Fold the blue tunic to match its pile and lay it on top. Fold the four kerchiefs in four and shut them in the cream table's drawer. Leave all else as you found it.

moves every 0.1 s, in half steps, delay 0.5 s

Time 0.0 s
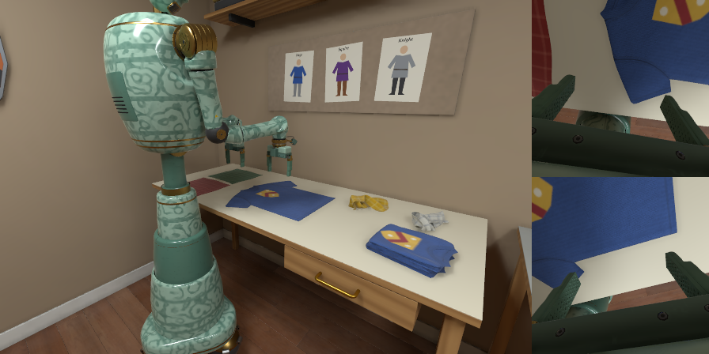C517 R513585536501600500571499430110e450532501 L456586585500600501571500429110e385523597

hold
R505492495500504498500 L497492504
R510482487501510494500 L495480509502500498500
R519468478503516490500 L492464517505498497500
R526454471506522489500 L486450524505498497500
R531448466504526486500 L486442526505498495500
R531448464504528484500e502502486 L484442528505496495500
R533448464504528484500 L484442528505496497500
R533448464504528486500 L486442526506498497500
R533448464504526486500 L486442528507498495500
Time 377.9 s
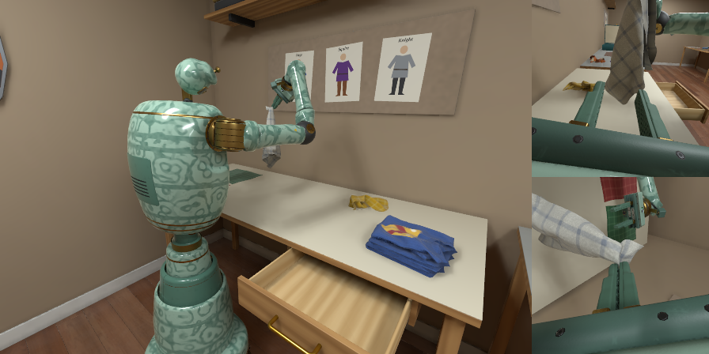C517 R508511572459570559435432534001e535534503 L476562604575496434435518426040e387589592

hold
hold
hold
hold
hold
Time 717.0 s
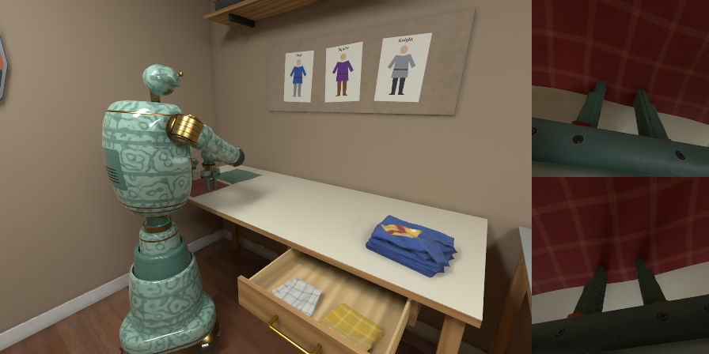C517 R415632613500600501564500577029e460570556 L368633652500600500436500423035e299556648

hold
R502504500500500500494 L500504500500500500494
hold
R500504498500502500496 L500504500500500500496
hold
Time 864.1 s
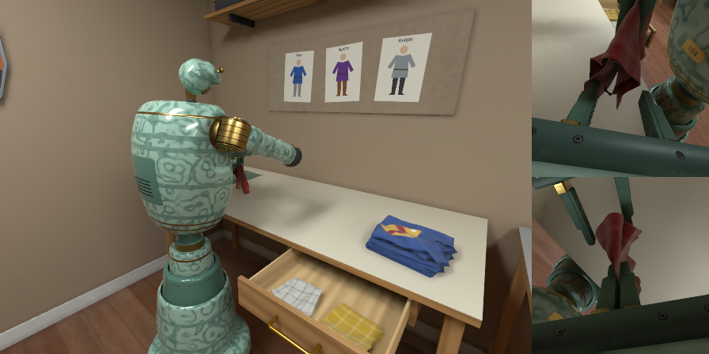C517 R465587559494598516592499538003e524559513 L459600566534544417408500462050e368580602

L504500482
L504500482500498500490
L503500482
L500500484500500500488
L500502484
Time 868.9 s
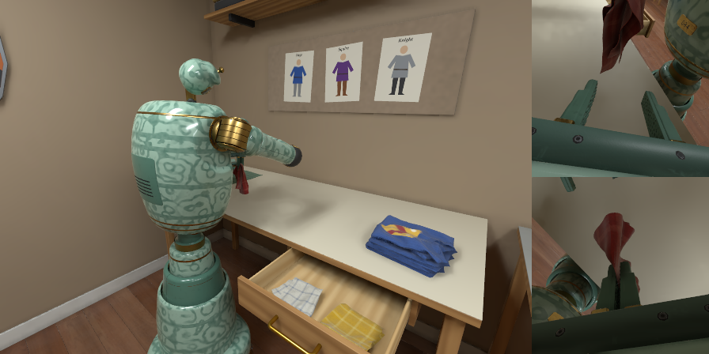C517 R465587559494598516592499538003e524559513 L449603585534544417408500462058e362575605

hold
hold
R515500492498504500500 L498498500502500500500
R534502485498510502500e522504471 L495496503504500501496
R554504477498516502500e533506454 L493494507508500503500
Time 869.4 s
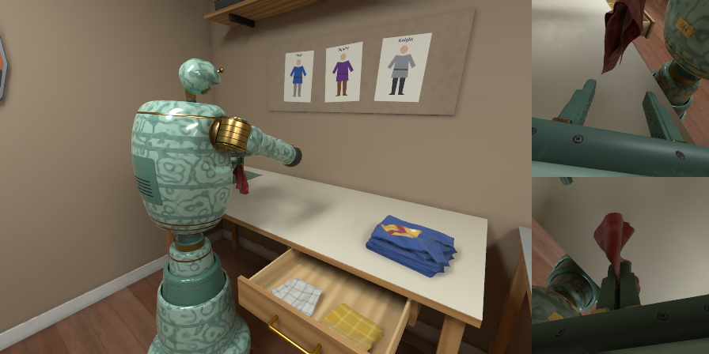C517 R465587559494598516592499538003e524559513 L449602586534544417408500462061e363574605

R569506469496522501500e540502443 L489494509511500506500
R573506466496524501500e543498437 L489494509511500506500
R573506468496524501500e539498435 L488494510510500503497
R575506468496524501500e534498434 L488492510510500503500
R575506468496524501500e530496433 L486492510512500504500
R573508468496522499500e525496435 L489494509511500506500
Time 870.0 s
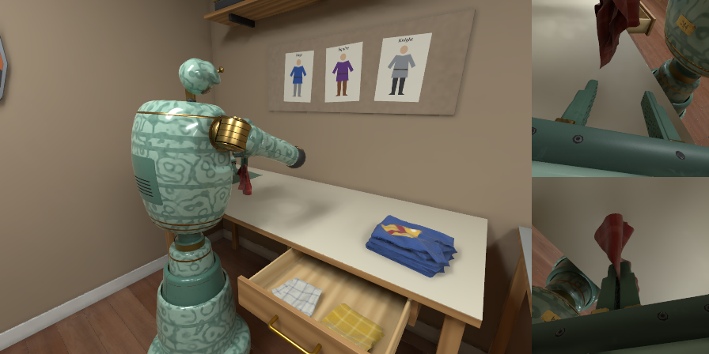C517 R474588555494599515595501530003e531560503 L448601587534548419408500462057e361572606

R573508468496522499500e521496434 L489494509511500506496
R570506463496524501500e520494432 L488494510512500504500
R565504457496522501500e518492432 L489492509510500503500
R556502447496518497500e514490429 L489494509507500505500
R549502438499516496500e511488423 L491494507508500503500
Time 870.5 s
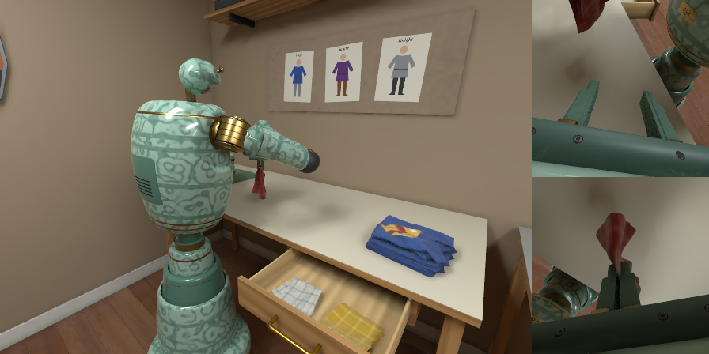C517 R495590546496599513600503507003e540560485 L445599590532558425408500461054e359568608

R542500431499514496500e507486418 L491494505508500503500
R538500429497512495500e504482416 L491496505508500503497
R538500429497512495500e498478415 L493496507508500503500
R538502429499514496500e490478412 L491496507508498503500
R539502427499514496500 L491496507508498503500
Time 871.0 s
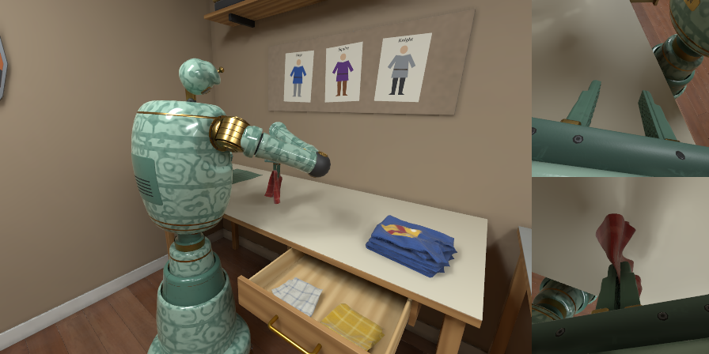C517 R512591534498599511599503488003e544558464 L442598593529566430408500461050e356564609

R541500427499512496500 L491494505508500503497
R541500427499512496500 L491494505508500503500
R538500429497514495500 L491496507506498503500
R539500427497514495500 L491496507506498503500
R539500427499514496500 L493496507508500503500
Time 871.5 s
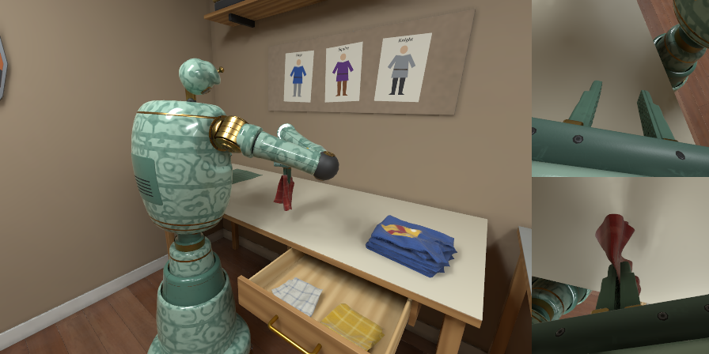C517 R522591517503600510597499477003e544553445 L440597595528571435408500460047e355562610

R541500427499514496500 L493496507507500505500
R541500427499514496500 L491494507507498505497
R539500427499512496500 L491494507508498503500
R537500426499512496500 L491496507508500503500
R535502424499512494500 L491496505508500503500
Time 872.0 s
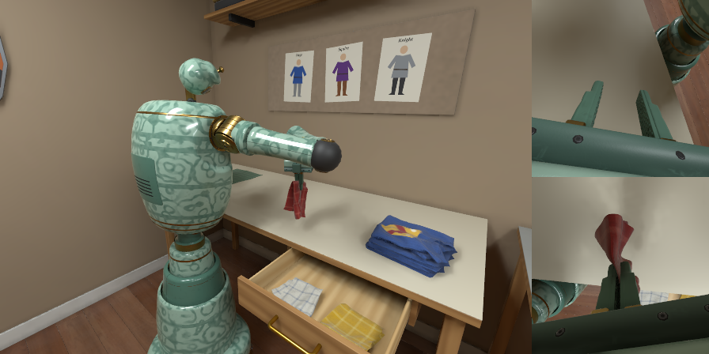C517 R534592495509599507593494464003e535533417 L437596597527576441409500459044e353559610

R531504424497508492500e449454473 L493496505508498503500
R525506423495504491500e451464473 L493496505506498503500
R521506420495504491500e452466479 L493496505506498503500
R519506420493504489500e454470481 L493496505508498503500
R519508420493504489500 L493496505508498503497
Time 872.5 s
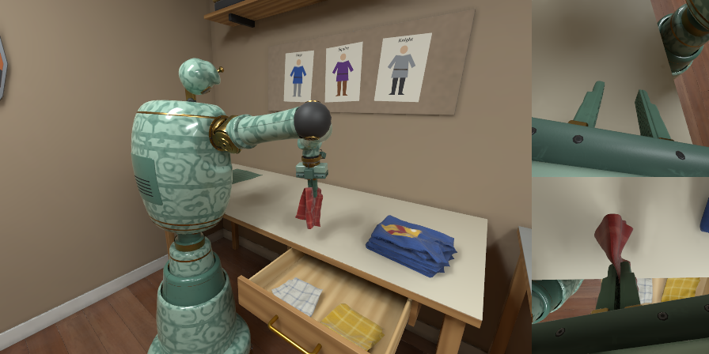C517 R545592475513599504588490453003e521510406 L435595599524581447409500459041e352557611

R522508418493502489500 L493496505506498503500
R522508418493502489500 L493498505505498505500
R519506420493504489500 L493498505507498505500
R519506422495504489500e464496485 L493496505508498503500
R521506420495502489500e466502483 L493496505506498503500
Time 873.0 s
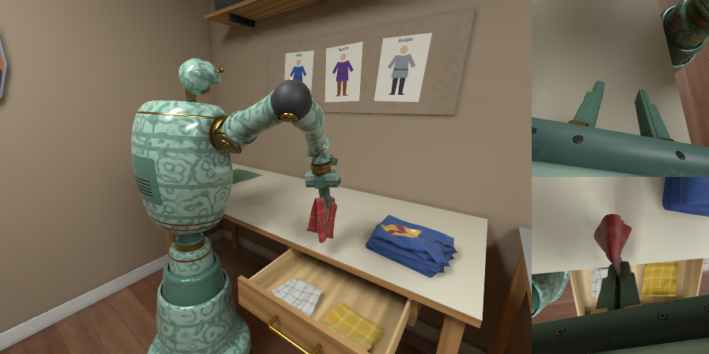C517 R551594456521598500585482451003e510503401 L434594600523585452410500457041e351555611

R521508420493502489500e472504486 L493496505506498503500
R521508420493504489500 L493496505508498503500
R521506420493504489500 L493498505508498503500
R521506420493502489500 L493496505506498503500
R523508420495502489500 L493496505505498505497
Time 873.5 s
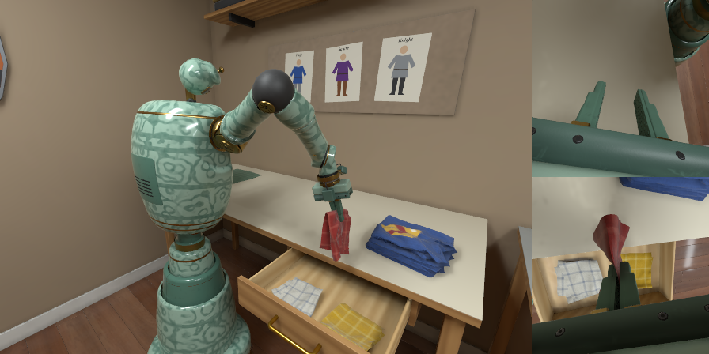C517 R557596433531595495581471449003e500499397 L432593602521588458411500455038e350554611

R527510425495502489500e490518488 L493496505507498505497
R534514428493500489500e496526487 L495496505508496503500
R540518431496498487500 L495498503508496503500
R543518435496498487500 L496498501506498503500
R545518438496498487500 L495496503505500505500
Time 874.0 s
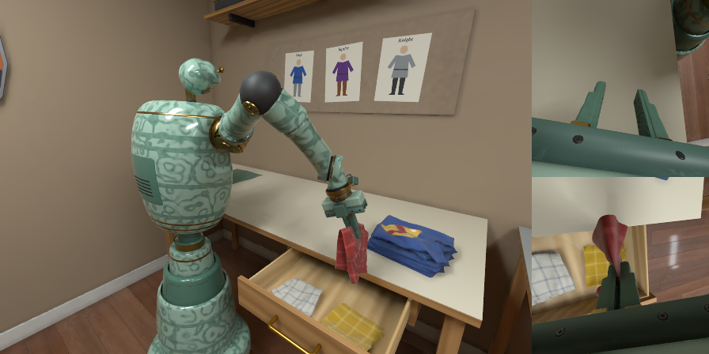C517 R564599409541591489576459450003e493500394 L430592603519592465412500453038e349551611

R547520436496498487500 L495496505507498505500
R547520436496498487500 L495498503508498503500
R545522440496498487500 L496498501506498503500
R542532447495498489500 L496496501504498503500
R536544457497500492500 L495498503504498503500
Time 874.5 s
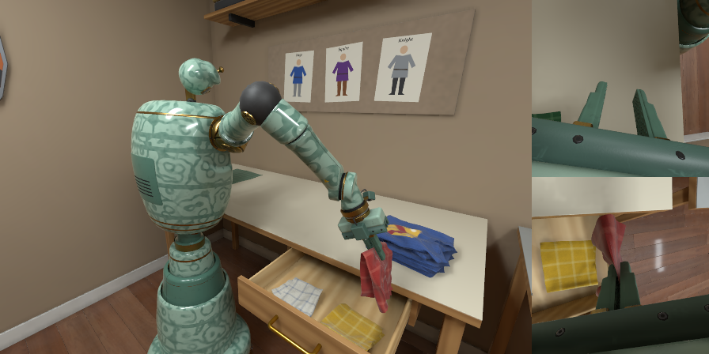C517 R574604390550585486572450452003e496507392 L428591604516594471413500451035e348550612

R528556470 L498498502504500503500
R521564481499500496500 L498498502
R516556488 L498500502502500502500
R511540493
R506520497
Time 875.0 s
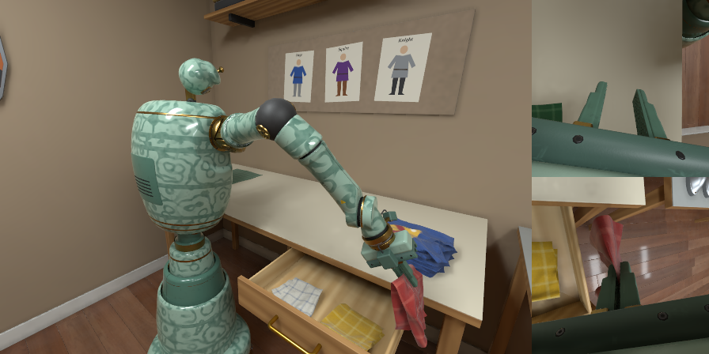C517 R586612374559579484567441455003e506518394 L427591605514596477414500449035e348549612

R502506500498500500500
hold
hold
hold
hold
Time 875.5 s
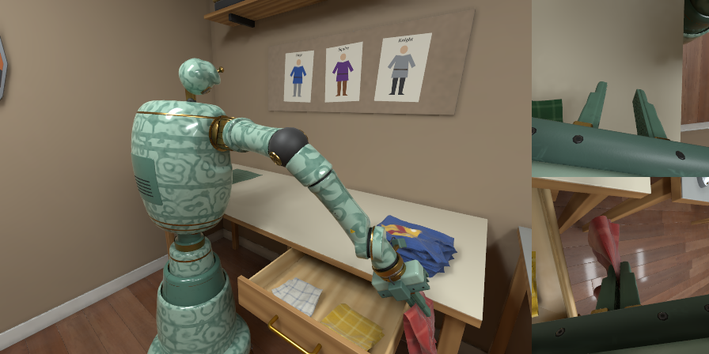C517 R591625369561577484566439455003e510530395 L427591606512597479414500449035e349549612

hold
hold
hold
hold
hold
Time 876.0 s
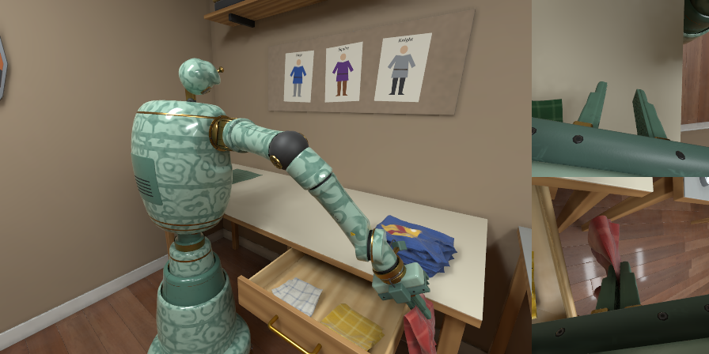C517 R591626369561577483566439456003e510531395 L427591606512597479414500449035e349549612

hold
hold
hold
hold
Re507496505
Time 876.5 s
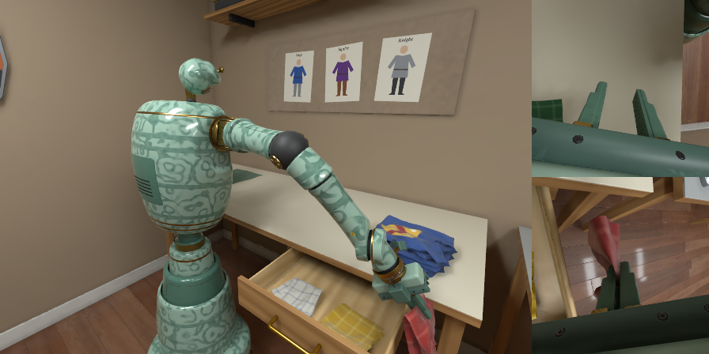C517 R591626369561577483566439456003e510531395 L427591606512597479414500449035e349549612

Re506496503
hold
R500500500
Re506496503
Re506496503
Re508494503
Re507494505
Re509494505
Re509492505
